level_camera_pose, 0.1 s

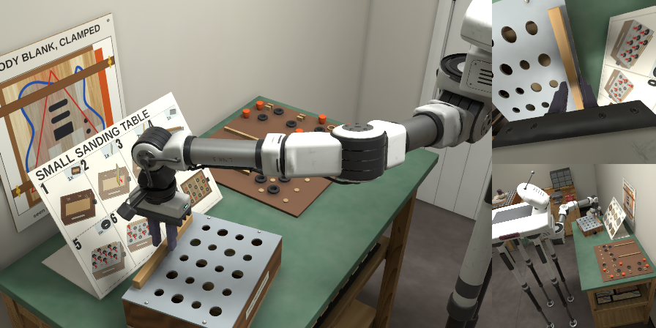R -168 785 862, 0 100 -1, -92 1 39, 25. Base. Camera 1758, 0 57 82, 100 0 0
R458696466500600499408501539025 B500500500

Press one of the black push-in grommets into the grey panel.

R461693470500600499411501545043
